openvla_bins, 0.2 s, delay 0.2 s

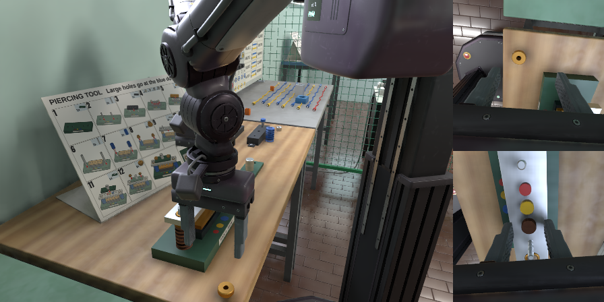R -42 56 667, 0 92 39, -93 -14 33, 40. L -19 141 492, 0 92 39, -94 -14 32, 72. Base. Camera 427, 0 -92 -39

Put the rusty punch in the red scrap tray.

128 128 127 129 127 129 0 128 128 128 128 128 128 167 128 128 128
